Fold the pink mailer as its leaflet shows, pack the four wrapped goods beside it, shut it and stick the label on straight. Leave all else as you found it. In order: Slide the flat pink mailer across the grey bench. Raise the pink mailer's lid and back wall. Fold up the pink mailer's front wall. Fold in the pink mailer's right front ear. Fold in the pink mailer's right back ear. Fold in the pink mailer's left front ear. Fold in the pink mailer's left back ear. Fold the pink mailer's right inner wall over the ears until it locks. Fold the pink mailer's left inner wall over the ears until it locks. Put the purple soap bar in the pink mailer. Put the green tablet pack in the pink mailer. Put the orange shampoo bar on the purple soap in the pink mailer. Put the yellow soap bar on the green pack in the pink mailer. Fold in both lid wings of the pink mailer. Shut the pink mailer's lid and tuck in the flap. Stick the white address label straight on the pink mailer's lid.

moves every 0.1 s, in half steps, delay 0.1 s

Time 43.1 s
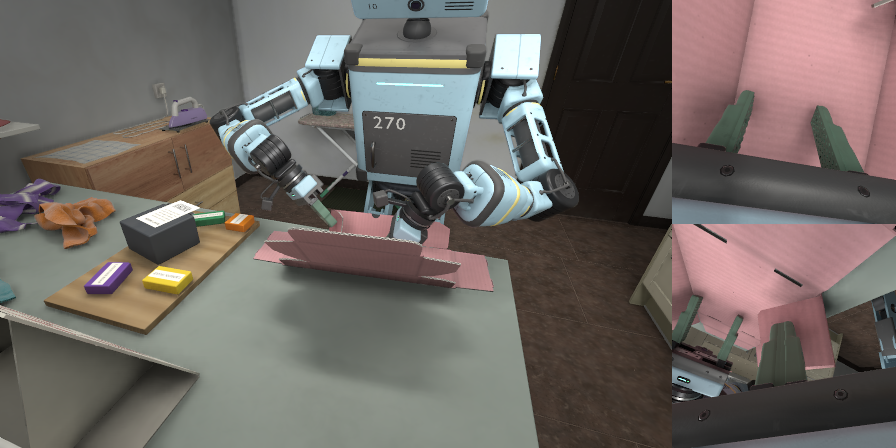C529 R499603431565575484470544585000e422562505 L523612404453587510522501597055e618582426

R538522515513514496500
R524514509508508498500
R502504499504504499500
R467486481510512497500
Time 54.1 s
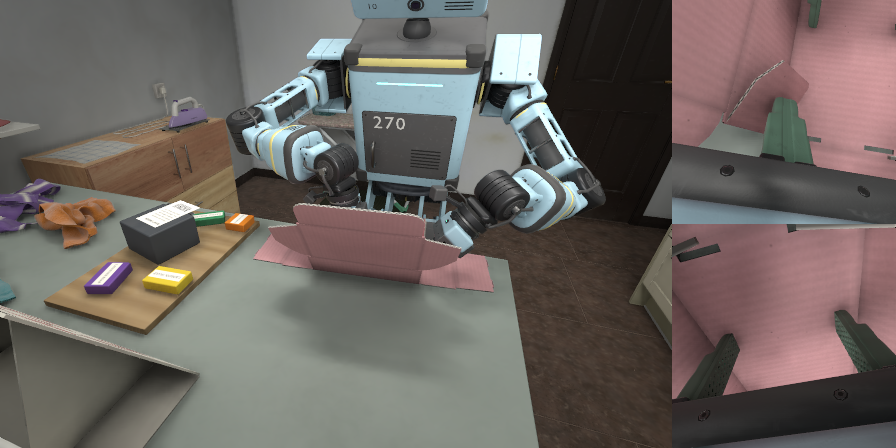C529 R511613414520598495523500597090e444555470 L535606390431573498522523595000e635584432

L488510496
L509470495501498489500
L527430498505494477500e501450460
L523428526507494468500
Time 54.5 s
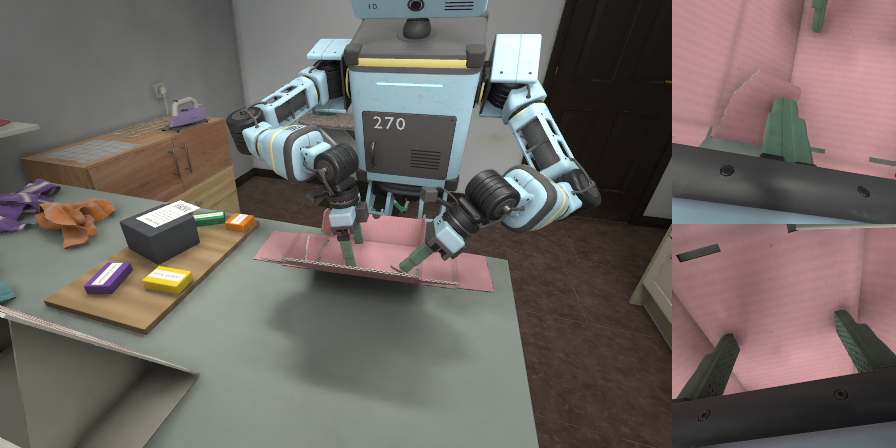C529 R511613414520598495523500597090e444555470 L536600389437578498522520596000e634580428

L512456563507496464540
L503492573507498462540
L501522561507498462540
L503546541507498464540
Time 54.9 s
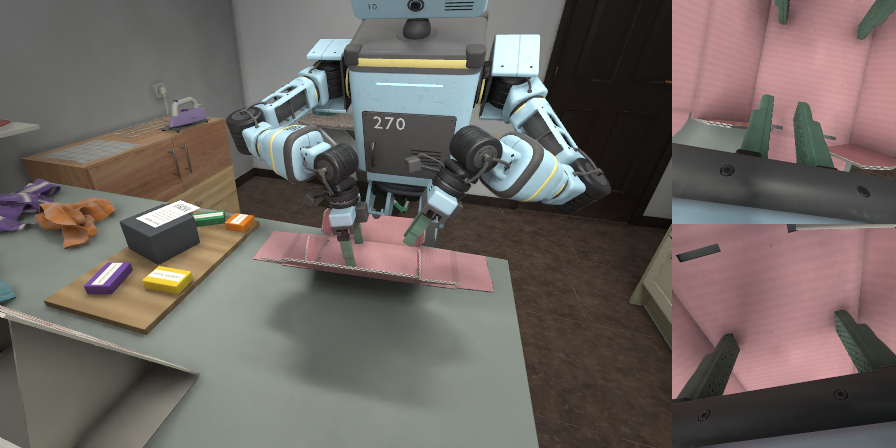C529 R511613414520598495523500597090e444555470 L537596401457590500523511597028e631575423

L504560524508496466540
L502564512506498473540
L502560506503500482500
L501556502
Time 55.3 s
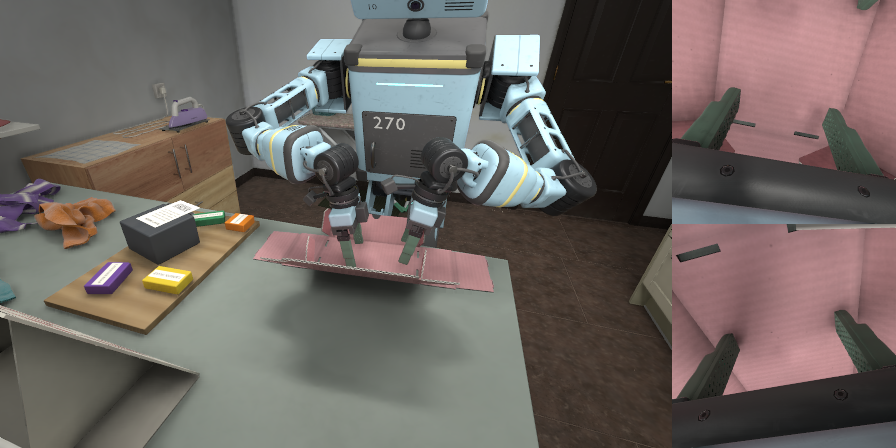C529 R511613414520598495523500597090e444555470 L538609407479598503522502597089e622576422

L499552498501500497500
L499536498
hold
hold
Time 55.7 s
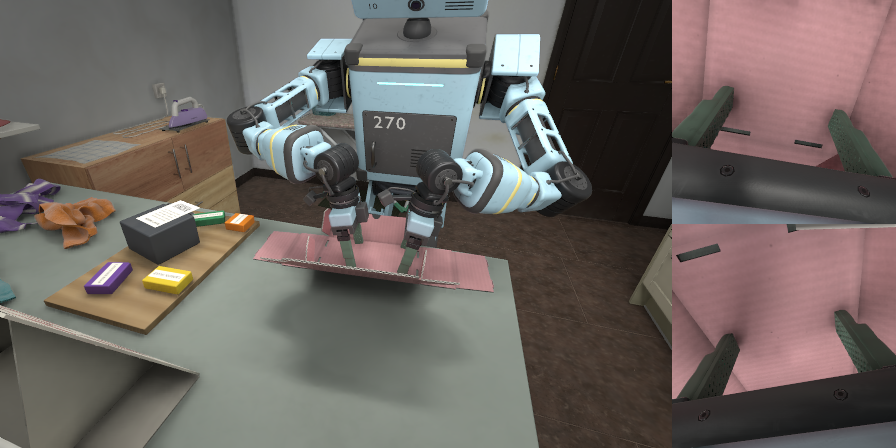C529 R511613414520598495523500597090e445555470 L538612407480598504523500597090e621577423

R497494503497484503460
R492460502493468504500e489470497
R491428497491462505500e486452496
R491418497491462505500e488450496
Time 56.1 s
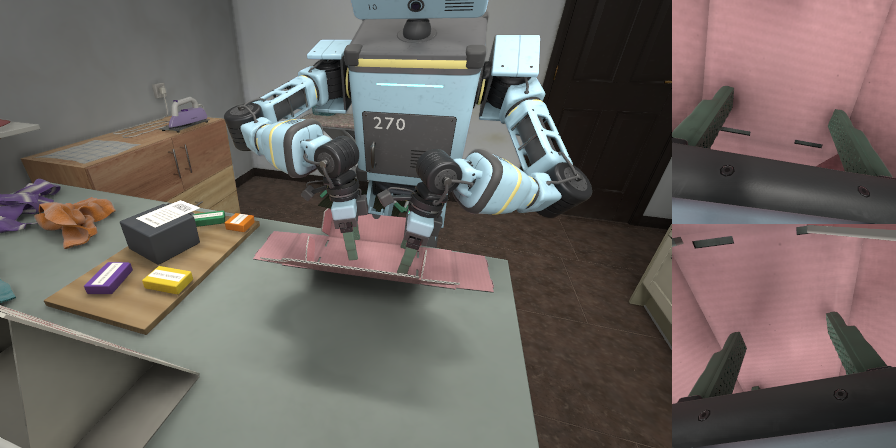C529 R510608415518598495509504600069e444553470 L538612407480598504523500597090e621577423

R487426500491462505500e487456500
R479440501493462504500
R465458503494462506500
R454476507494464508500
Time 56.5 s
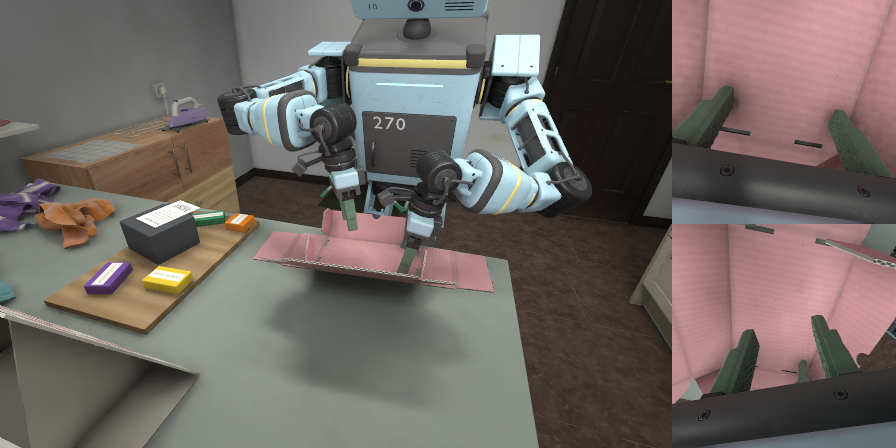C529 R505592416515599493477510597050e439542471 L538612407480598504523500597090e621577423

R446490509494464508500
R442496509494462508500
R440500509496462506500
R440502509496462506500
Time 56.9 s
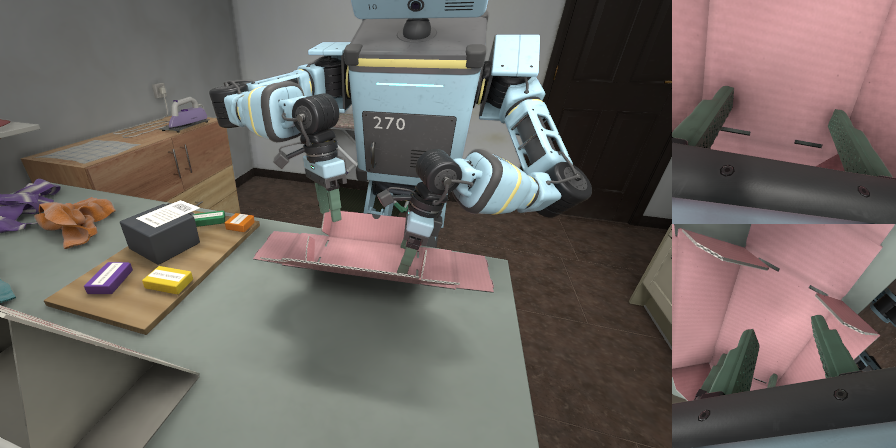C529 R495590418512599492454512588050e435541475 L538612407480598504523500597090e621577423

R440508511496462508500
R444514510496464508530e473492534
R448522509496464508500
R449528506496462508500
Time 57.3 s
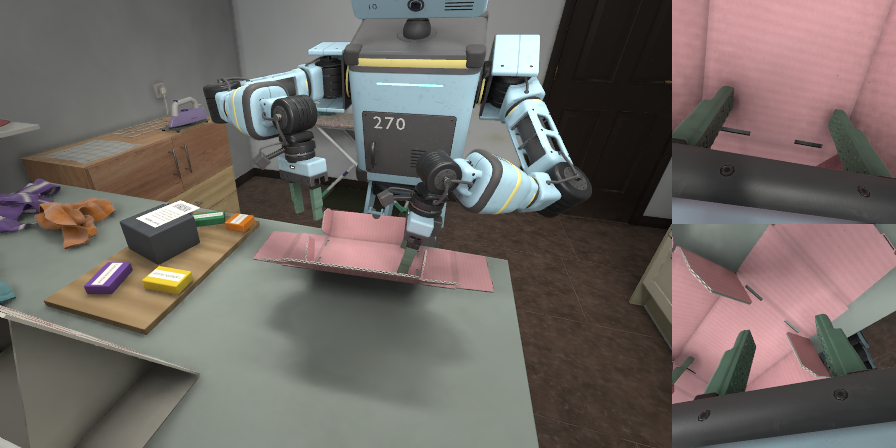C529 R483592421509599492431512571065e428540483 L538612407480598504523500597090e621577423

R452538507498462507500
R454542507498462507500
R456546506498462507500
R456548506498462507500
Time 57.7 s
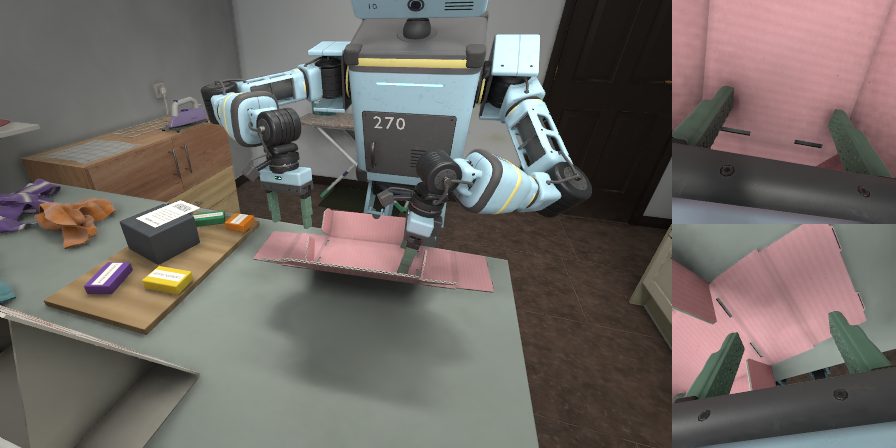C529 R473599424506599492413509548080e424541489 L538612407480598504523500597090e621577423

R456548506496462506500
R458546507497466505500
R473530502499478504500
hold
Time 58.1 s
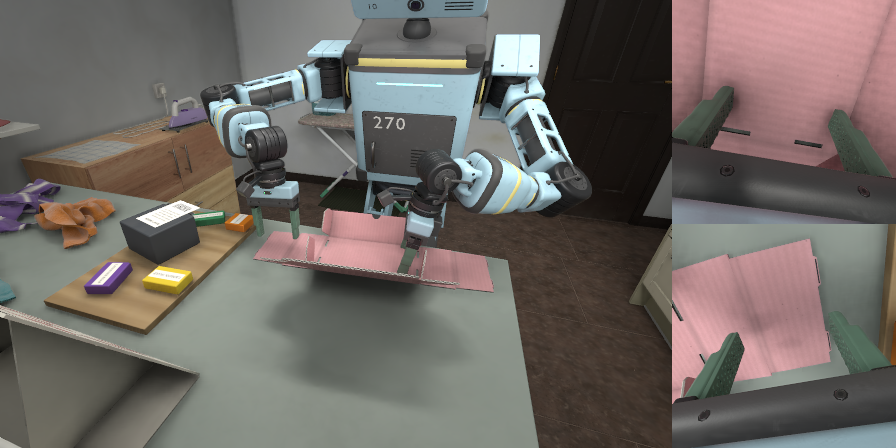C529 R464609426504599491403506524080e421544495 L538612407480598504523500597090e621577423

R499502496
hold
hold
R501510496
R500520494
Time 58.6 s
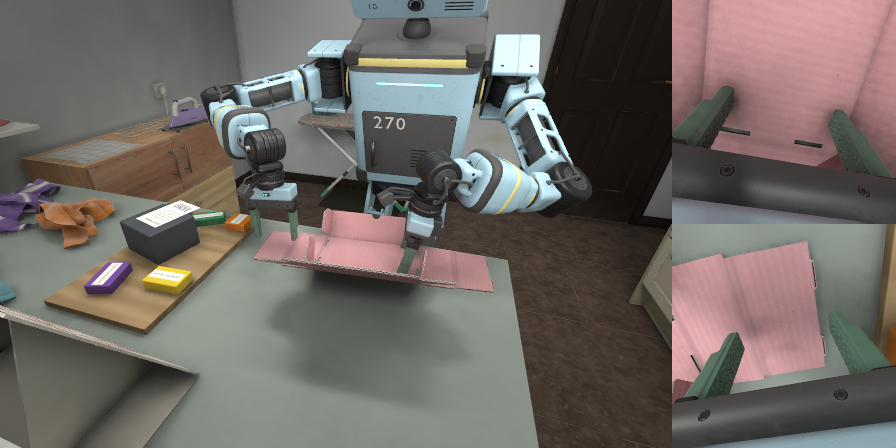C529 R464609426504599491403506522080e421545495 L538612407480598504523500597090e621577423

R501526496
R503524495e503504495
R514516491e504500488
R524506490
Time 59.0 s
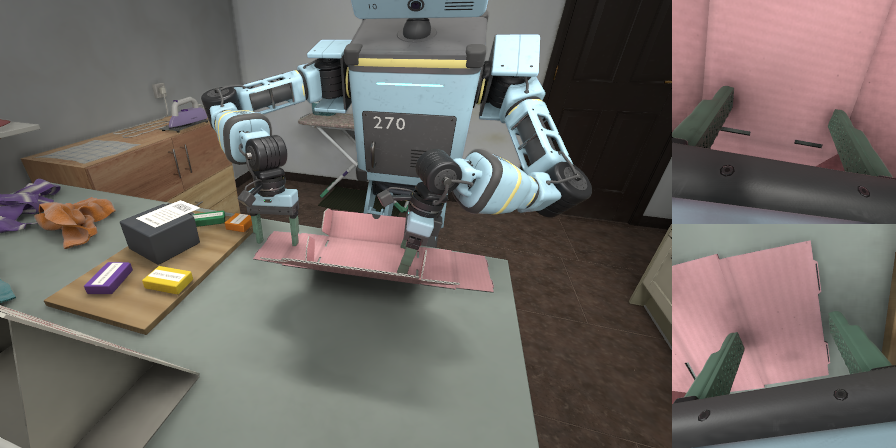C529 R464613426504600491403506522080e422546495 L538612407480598504523500597090e621577423

R520498491
R516490493
R517480494498498492500
R519470494499498490500
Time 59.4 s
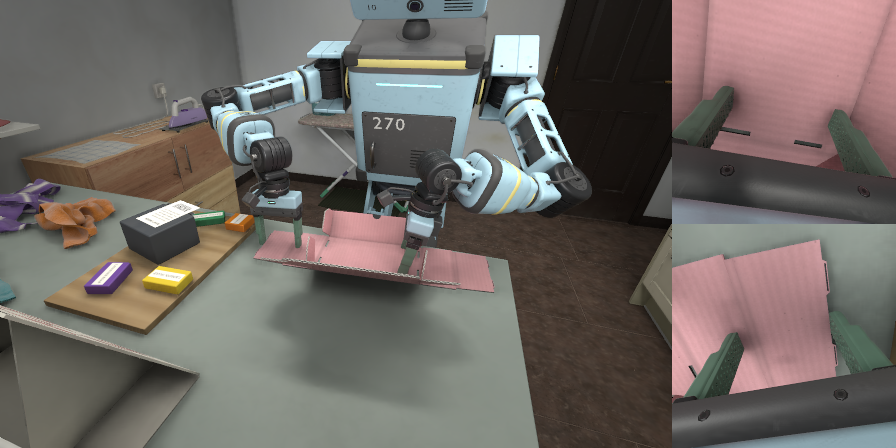C529 R466613425502600491403504523081e423546493 L538612407481598504523500597090e621577423

R523460493498498486500
R530456490496498482500
R542456488496498482500
R548462486497498484500
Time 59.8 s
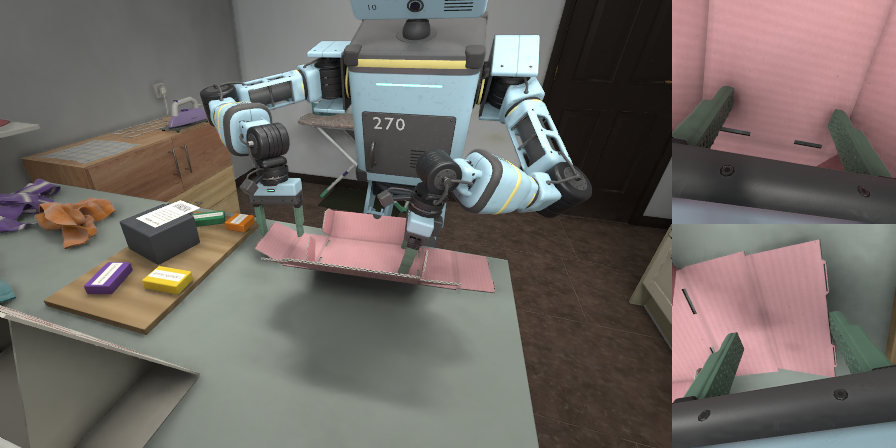C529 R468605424508599490403510522081e422543494 L539612407481598504523500597089e621577423

R525488492496498482500
R494514500495498478500
R478530503494498475500
R474530504493498473477
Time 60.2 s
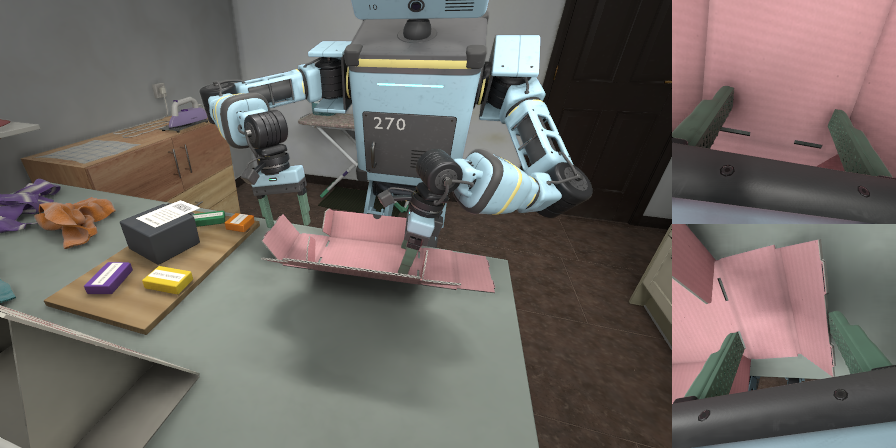C529 R471599424518598487404520521081e421543496 L539612407480598504523500597089e621577423

R456520508494498470500
R440510511494496470500e480502561
R437508512494498477500
R446510507494500481474
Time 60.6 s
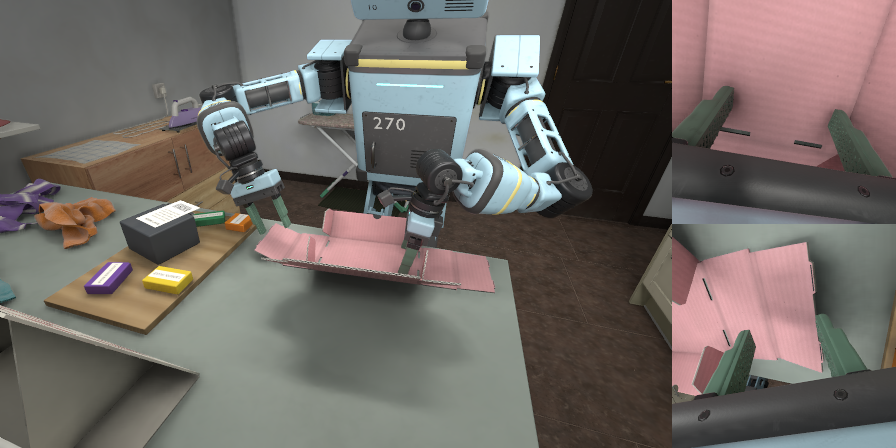C529 R460603426538591484410540518058e416545510 L539612407480598504523500597089e621577423

R461520504497500484500
R473526502498498486460
R488534508496498487468
R498538513494500487500
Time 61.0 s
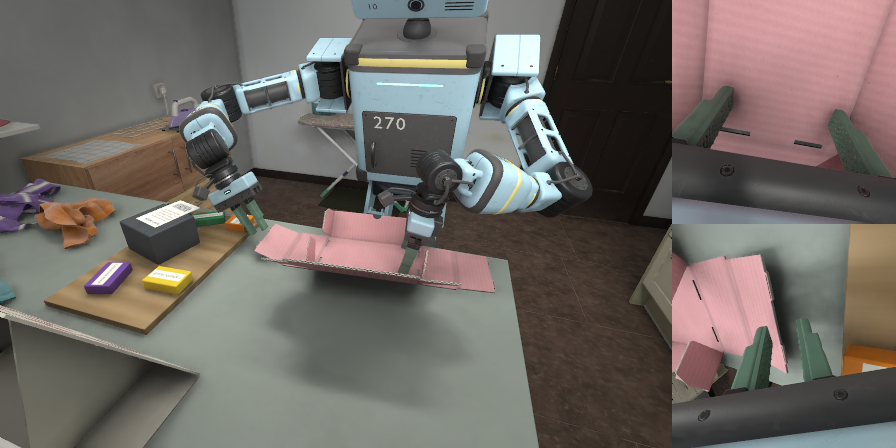C529 R453606428547586482415550516018e415547513 L539612407480598504523500597089e621577423

R501526508495500491500
hold
hold
hold
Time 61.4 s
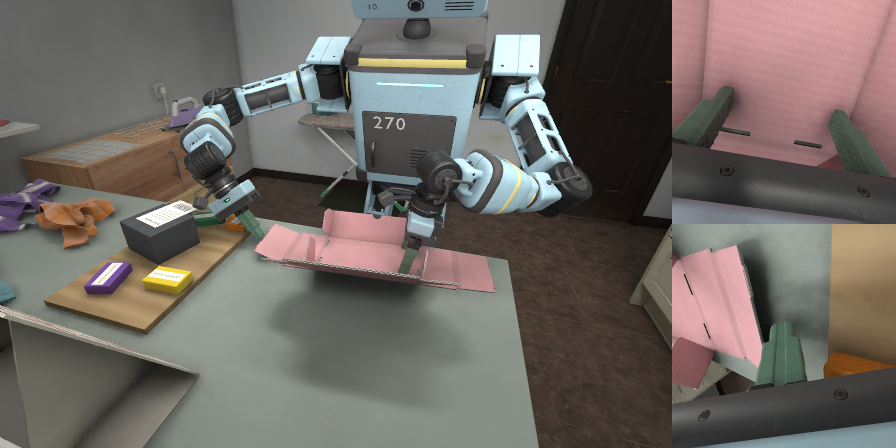C529 R453611430552582479418556514000e415550516 L539612407480598504523500597089e621577423

hold
hold
R499504498
hold
R499504498
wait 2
L498492501
L498450501
L499412498498498501500
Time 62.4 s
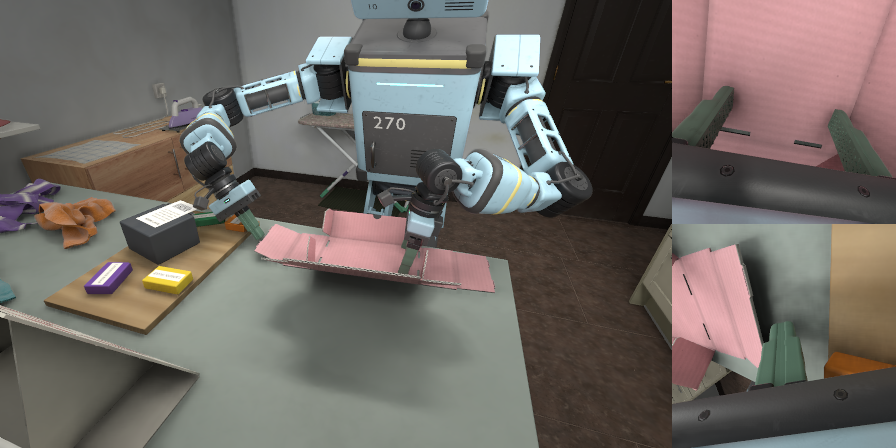C529 R453612430552583479418556514000e415550516 L539612407481598505523500597089e621577423

L513404500499498496516e501444470
L542424499498498486500e524422463
L566448495498498480500e539412466
L551472496499498484500e532442481
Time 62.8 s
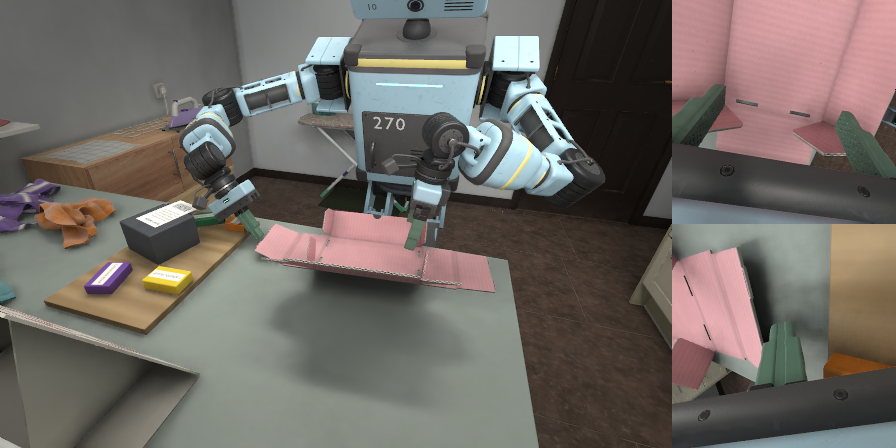C529 R453611430552582479418556514000e415550517 L542594407485599502521501598105e622565417

hold
hold
hold
L500502500
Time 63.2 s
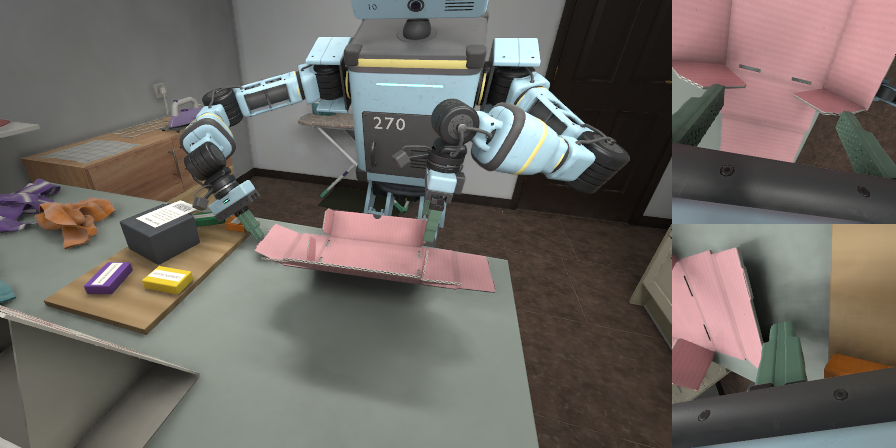C529 R453612430552582479418556514000e415550516 L548590406492600502520500598105e626558414

hold
L503500501
hold
L501502502
hold
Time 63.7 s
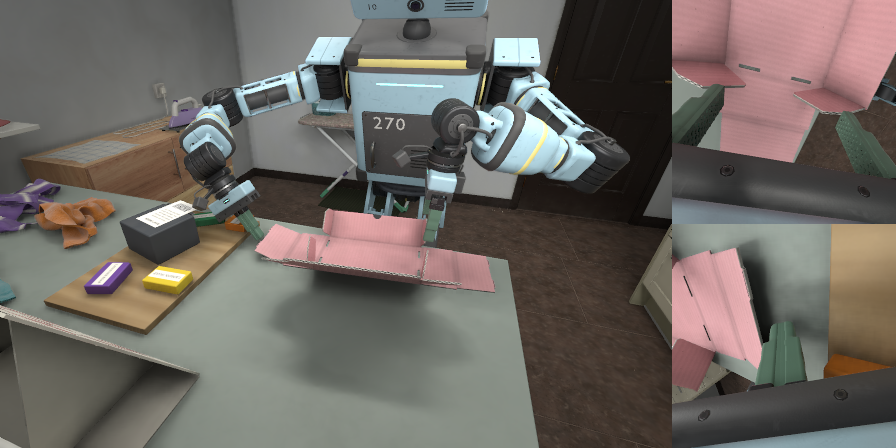C529 R453612430552582479418556514000e415550516 L549590406492600502520500598105e626558414

hold
hold
L502512499486500502500
L501524496475502506500
L496522474477502506500
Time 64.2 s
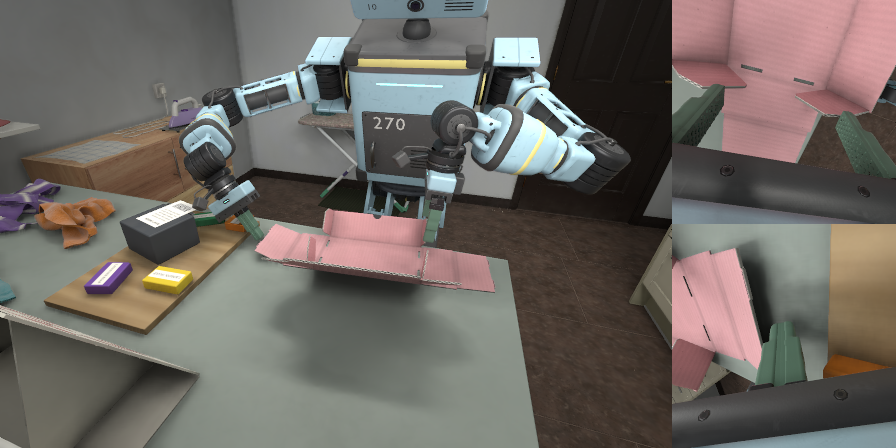C529 R453612430552582479418556514000e415550516 L549591406491599495520507598105e627558414

L491516453485500505500
L490528455496500501500
L492536469502498499491
L493526492496494501500
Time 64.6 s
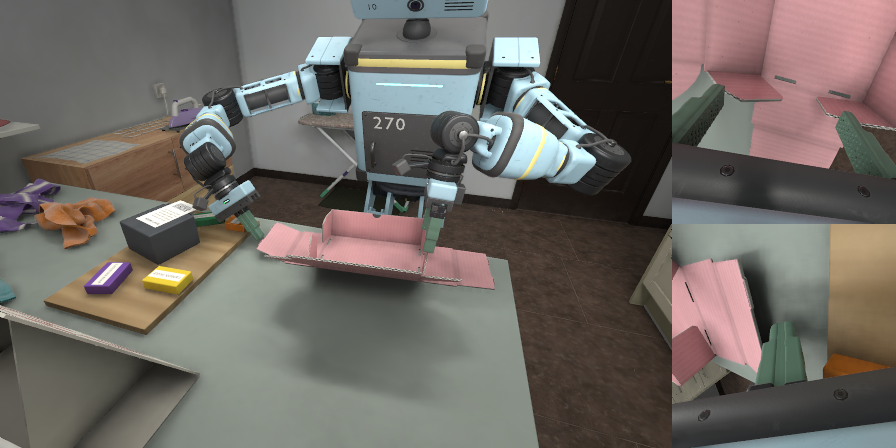C529 R453612430552582479418556514000e415550516 L547595398488599488520514597103e628559415

L495512510489490504479
L494512521485488505500
L492510521487488506474
L490508520499494503500
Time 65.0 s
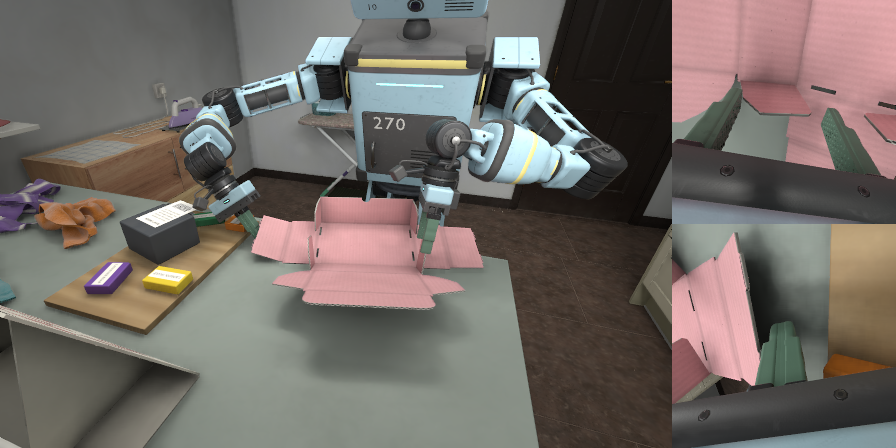C529 R453612430552582479418556514000e415550516 L546598400487597479513523597068e628562416

L490510522510500497479
L491510518517506494500
L492508513523512494489
L492506509525514494500
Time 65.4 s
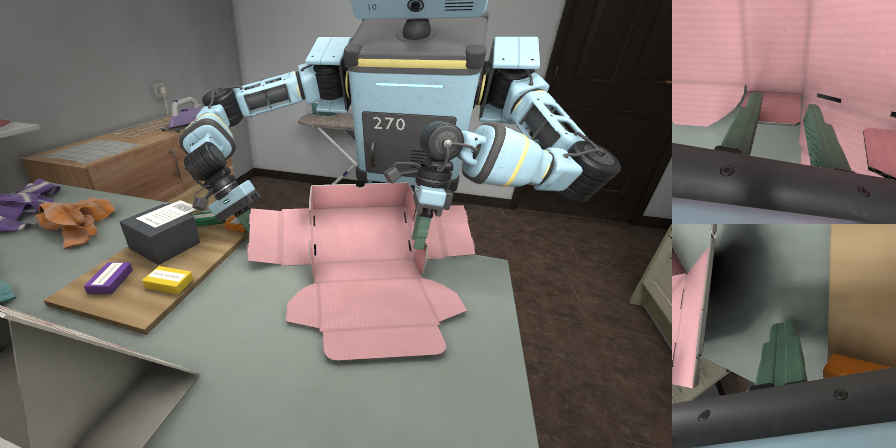C529 R453612430552582479418556514000e415550516 L544600404488598487514515598033e626563416

L494508508523512493500
L496512506511508496500
L499514503500504500500
hold
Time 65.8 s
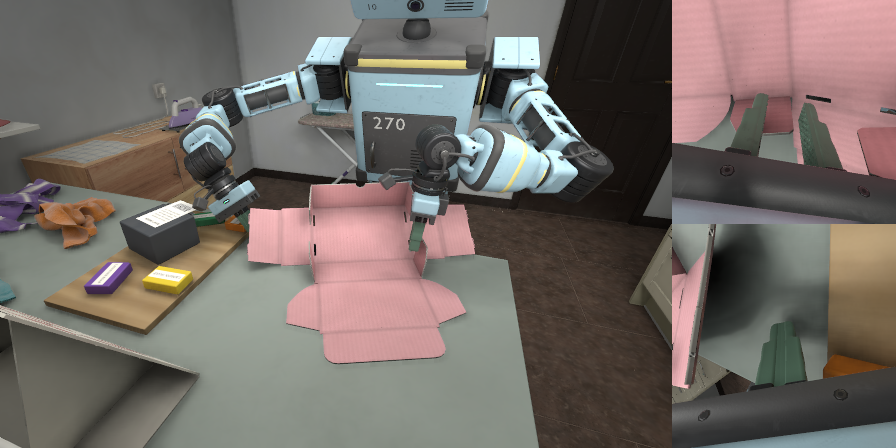C529 R453612430552582479418556514000e415550516 L543602406491600500522502597031e622563416

L500504500
L500502500
hold
R501494502
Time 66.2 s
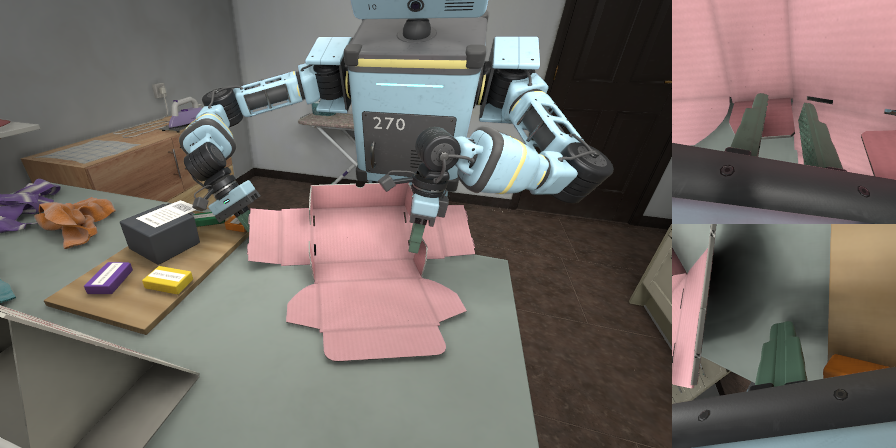C529 R453612430552582479418556514000e415550516 L543603406491600499522503597031e622564416

R499458515
R492418526
R479398526
R473402521500498500540e491460524 L496500501500498500469
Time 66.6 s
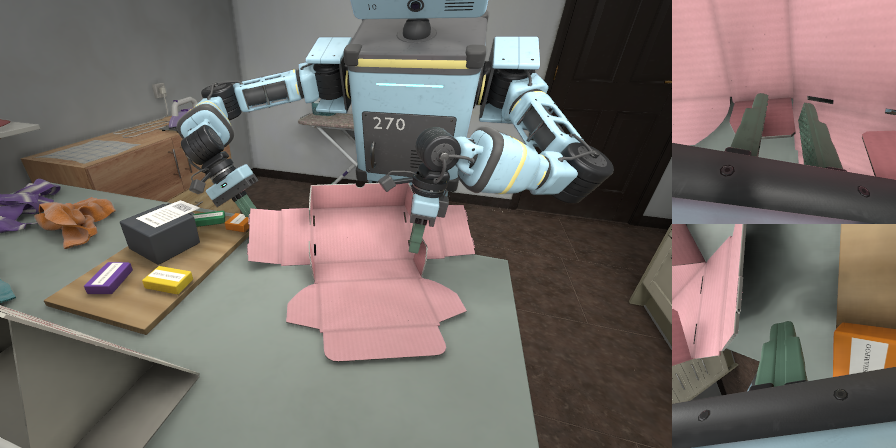C529 R452600434552582479418556514000e414546520 L543602406491600499522503597031e622564416

R477410514501496504540 L481502506512492498500
R487422506501492510540 L463502514524486496500
R507438496500488519540 L451502522528484497500
R530450488500484525535 L449504529529484499500
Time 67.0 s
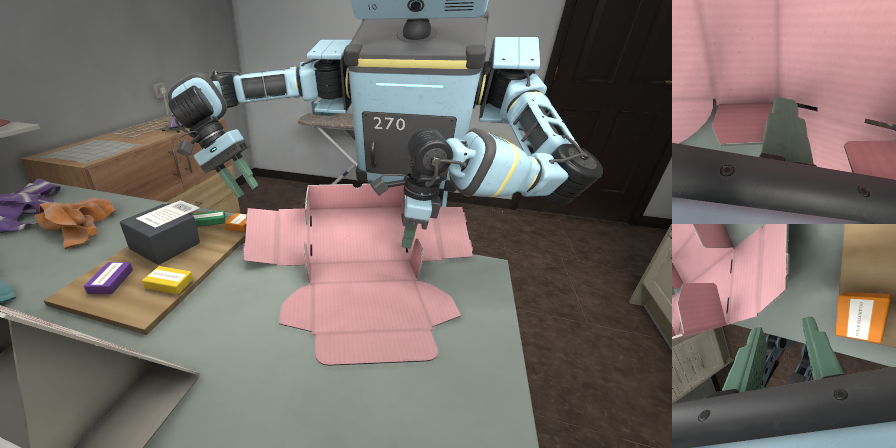C529 R448582436549585481415551511042e413539524 L537603408492599510515491598000e617565416

R548464484499482528500 L459512530521484501500
R559472481497482528500 L471516526511484503500e484512507
R572482481496486527500 L484522522500486506500
R582490480493490523500 L495526516492488509500
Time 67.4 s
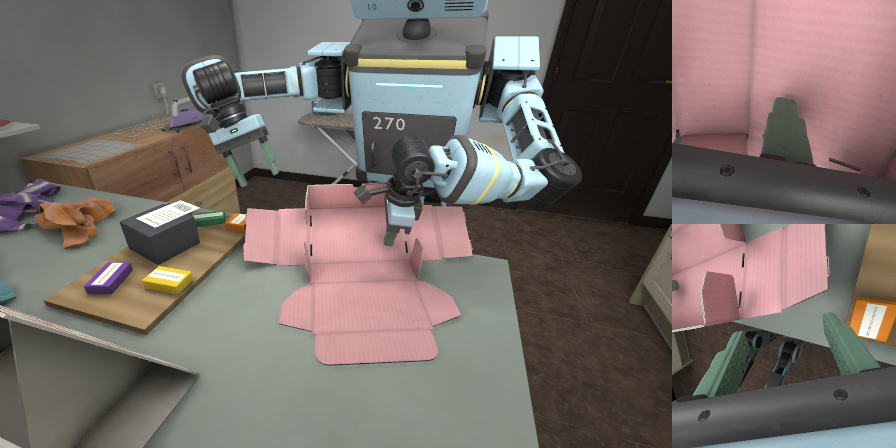C529 R460573432530594484405530497070e415535510 L529606414488597521503480598000e610568418

R592498480492494520500e521490434 L500530513488488508500
R601502480490496520500e528488426 L500530506486488509500
R603504479490496520500e535490419 L499530504487488511500
R597504481489496518500 L501530502489488510500
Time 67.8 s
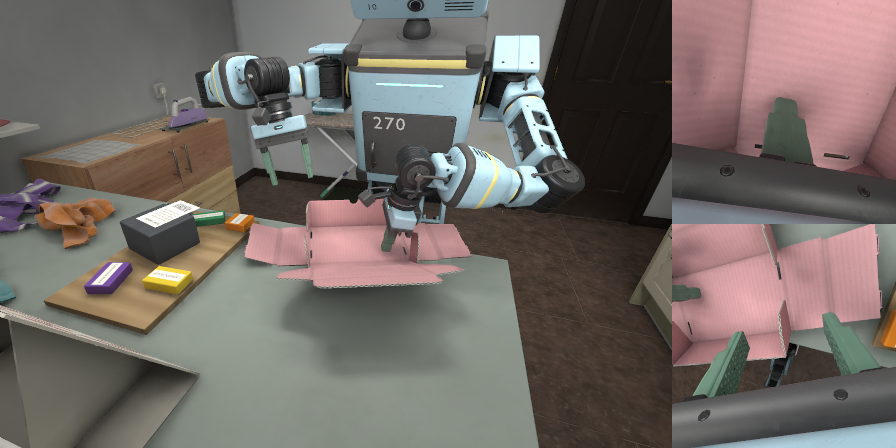C529 R479573428518596479402517493070e418534499 L529612416481598511496488599000e613572420

R560504489 L501524502494494506500
R519502494 L501524504498498501500
R497500497500500500500
R497500499
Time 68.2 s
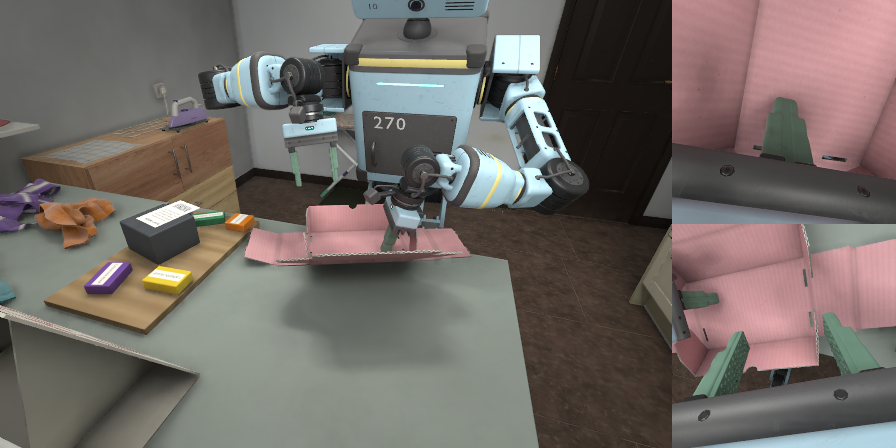C529 R489574426512596476401510491070e424533488 L529612416476597505492493599000e617574421

R503506497498500501510
R516540493497502503500 L501526502
R532578488496502506500 L501528502
R541596483494504508500
